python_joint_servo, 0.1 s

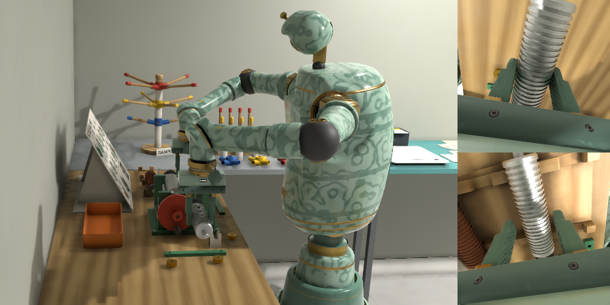R joints 95 68 -110 103 -120 80 98, 446 -383 73, 0 0 -100, -100 -10 0, 50. L joints 103 73 -102 113 119 -99 -14, 429 371 170, 0 0 -100, 100 10 0, 41. Torso joints 311. Base. Camera 503 1817 708, -9 -97 -25, -100 8 5
right.servo_j([1.658, 1.182, -1.918, 1.797, -2.088, 1.398, 1.715])
right.gripper.move(0.050)
left.servo_j([1.800, 1.278, -1.775, 1.974, 2.078, -1.734, -0.247])
left.gripper.move(0.041)
torso.move(0.311)
base.move(0.000, 0.000, 0.000)

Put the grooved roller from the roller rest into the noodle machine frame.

right.servo_j([1.596, 1.154, -1.920, 1.770, -2.094, 1.330, 1.755])
left.servo_j([1.803, 1.278, -1.774, 1.975, 2.083, -1.739, -0.245])
left.gripper.move(0.027)
